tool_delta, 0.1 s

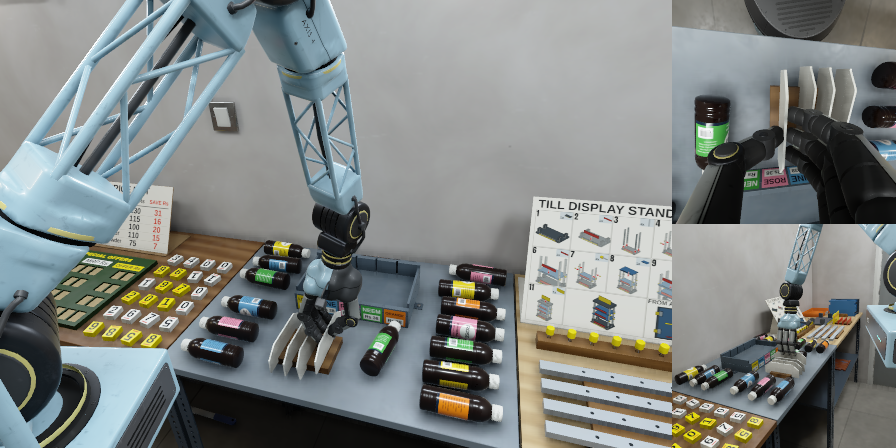R -55 634 725, -15 99 5, -93 -16 32, 0, tips 0 -11 175, 30 10 177, 0 10 177, -30 10 177. Base. Camera 717, -3 47 88, 100 6 0

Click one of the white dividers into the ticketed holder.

R462490467502500500500t500525486i500487495m500487495r500487495
